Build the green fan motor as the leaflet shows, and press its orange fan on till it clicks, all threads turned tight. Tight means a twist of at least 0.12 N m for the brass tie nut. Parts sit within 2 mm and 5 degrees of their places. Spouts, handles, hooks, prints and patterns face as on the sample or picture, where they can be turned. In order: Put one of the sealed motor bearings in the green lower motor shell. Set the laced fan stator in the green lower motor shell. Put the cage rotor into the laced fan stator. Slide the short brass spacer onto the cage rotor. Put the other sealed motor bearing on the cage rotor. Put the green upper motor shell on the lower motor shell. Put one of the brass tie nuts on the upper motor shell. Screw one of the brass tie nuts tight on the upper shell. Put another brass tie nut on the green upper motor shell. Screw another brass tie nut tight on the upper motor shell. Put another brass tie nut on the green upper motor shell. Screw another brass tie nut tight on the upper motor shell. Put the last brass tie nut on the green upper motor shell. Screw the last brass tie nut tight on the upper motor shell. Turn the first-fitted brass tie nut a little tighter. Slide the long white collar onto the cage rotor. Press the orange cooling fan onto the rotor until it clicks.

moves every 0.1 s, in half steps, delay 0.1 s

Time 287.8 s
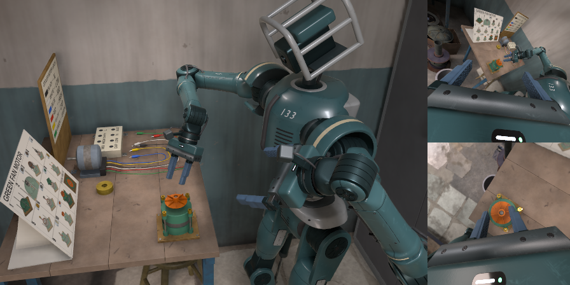C530 R472691521471587460420500560047e480642617 L520617419436543564550460577110e599652394

R521472530
R513488517
hold
hold
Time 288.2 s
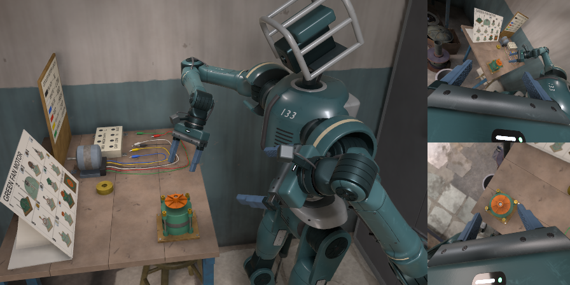C530 R476683526470587461420500560080e483638622 L520617419436543564550460577110e599652394

hold
hold
hold
hold
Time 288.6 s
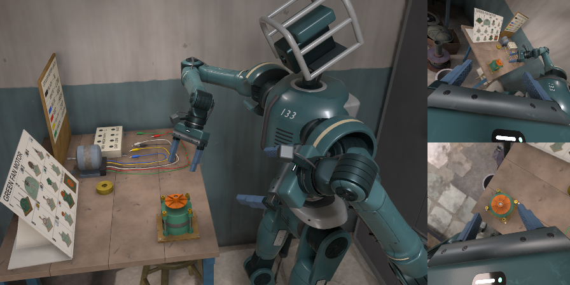C530 R476684526471587461420500560080e483638622 L520617419436543564550460577110e599652394

hold
hold
hold
hold
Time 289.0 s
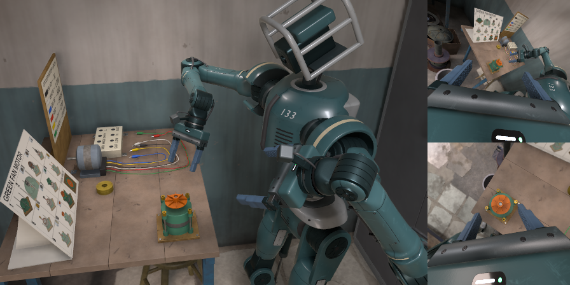C530 R476684526471587461420500560080e483638622 L520617419436543564550460577110e599652394

done
